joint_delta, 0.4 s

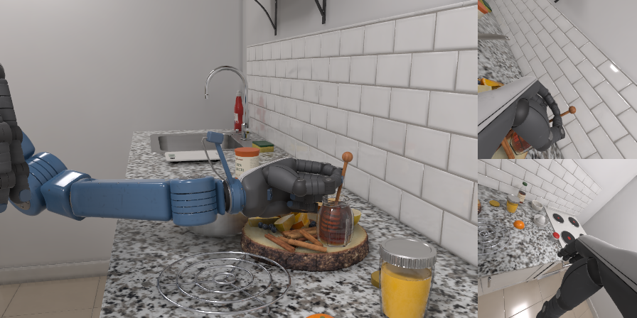R joints 99 19 -97 100 -120 80 -95, 760 69 239, 0 0 -100, 100 0 0, 136, tips 21 -15 175, 30 148 177, 6 149 178, -18 150 173, -40 147 146. L joints 32 19 -7 67 -65 -49 171, 985 605 154, 97 23 3, 23 -97 -1, 0, tips 24 -56 155, 27 -76 156, 9 -64 89, -15 -61 79, -31 -60 72. Torso joints 469. Camera 1264 -163 355, -54 82 -20, 83 55 0

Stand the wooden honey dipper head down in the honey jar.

L496474538492462522500500t500495497i501508495m500500500r500499500l501500500
